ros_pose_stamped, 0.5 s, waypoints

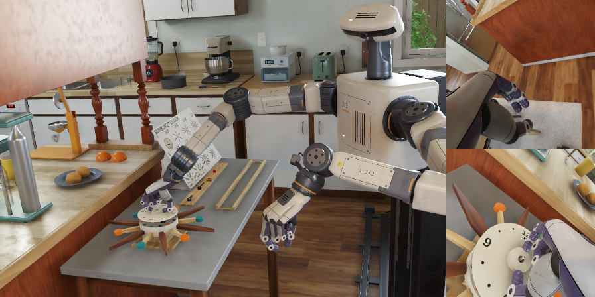R 701 -308 895, 3 0 -100, 82 -57 3, 19, tips 16 23 107, 17 70 108, 6 45 63, -10 43 56, -22 42 51. L 499 269 1016, 0 0 -100, -100 0 0, 17, tips 15 -31 125, 23 -63 126, 7 -63 125, -10 -41 66, -22 -39 59. Base. Camera 906 1236 1593, -27 -91 -30, -95 30 -8
right_pose: {position: {x: 0.7014, y: -0.3085, z: 0.8948}, orientation: {x: 0.887, y: 0.461, z: 0.014, w: 0.010}}
right_gripper: {position: 0.0193}
right_thumb: {thumb_x: 0.0161, thumb_y: 0.0229, thumb_z: 0.1066}
right_index: {index_x: 0.0169, index_y: 0.0698, index_z: 0.1079}
right_middle: {middle_x: 0.0062, middle_y: 0.0447, middle_z: 0.0629}
right_ring: {ring_x: -0.0100, ring_y: 0.0430, ring_z: 0.0558}
right_little: {little_x: -0.0220, little_y: 0.0420, little_z: 0.0509}
left_pose: {position: {x: 0.4991, y: 0.2692, z: 1.0163}, orientation: {x: -0.707, y: 0.707, z: 0.001, w: 0.001}}
left_gripper: {position: 0.0173}
left_thumb: {thumb_x: 0.0147, thumb_y: -0.0307, thumb_z: 0.1247}
left_index: {index_x: 0.0233, index_y: -0.0630, index_z: 0.1256}
left_middle: {middle_x: 0.0067, middle_y: -0.0630, middle_z: 0.1250}
left_ring: {ring_x: -0.0100, ring_y: -0.0407, ring_z: 0.0655}
left_little: {little_x: -0.0217, little_y: -0.0390, little_z: 0.0592}
base: {forward: 0.0000, left: 0.0000, turn_left: 0.000}

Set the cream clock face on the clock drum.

right_pose: {position: {x: 0.7014, y: -0.3081, z: 0.8854}, orientation: {x: 0.887, y: 0.461, z: 0.014, w: 0.010}}
right_gripper: {position: 0.0040}
right_thumb: {thumb_x: 0.0167, thumb_y: 0.0299, thumb_z: 0.1039}
right_index: {index_x: 0.0181, index_y: 0.0616, index_z: 0.1052}
right_middle: {middle_x: 0.0062, middle_y: 0.0447, middle_z: 0.0628}
right_ring: {ring_x: -0.0101, ring_y: 0.0432, ring_z: 0.0557}
right_little: {little_x: -0.0216, little_y: 0.0420, little_z: 0.0508}
left_pose: {position: {x: 0.4992, y: 0.2695, z: 1.0162}, orientation: {x: -0.707, y: 0.707, z: 0.001, w: 0.001}}
left_middle: {middle_x: 0.0067, middle_y: -0.0628, middle_z: 0.1249}
left_ring: {ring_x: -0.0100, ring_y: -0.0407, ring_z: 0.0657}
left_little: {little_x: -0.0215, little_y: -0.0390, little_z: 0.0592}
base: {forward: -0.0001, left: -0.0001, turn_left: 0.000}
